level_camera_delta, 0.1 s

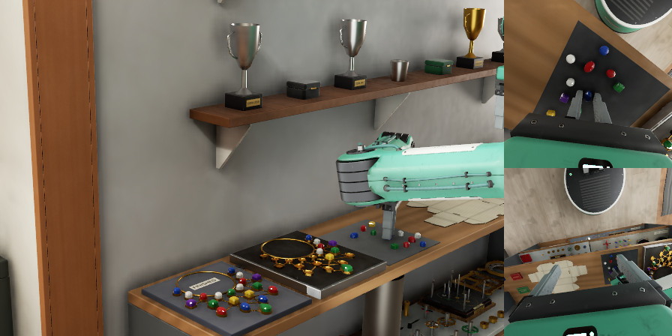R 588 359 1702, 0 100 0, -71 0 -71, 110. L 341 653 1763, 0 100 0, -39 0 -92, 22. Camera 671, 1 27 96, 100 -2 0

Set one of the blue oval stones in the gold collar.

R500500500500500500500 L499501500500500500478
